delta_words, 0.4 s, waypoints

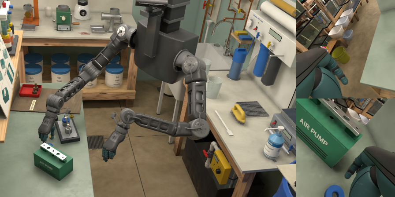R -399 1291 1467, 0 100 2, -34 2 -94, 32, tips 15 14 124, 15 80 126, 7 44 74, -10 40 66. L -51 1154 1233, 0 100 -1, 54 1 84, 16, tips 15 -25 124, 15 -69 126, 7 -43 74, -10 -40 66. Base. Camera 1342, 6 54 84, 99 -12 0

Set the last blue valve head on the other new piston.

R down 34 away 5 tipnear 1 close 1t500500500i500501500m500500500r500500500 L open 1t500500500i500500500m499500500r500500500 B500500500
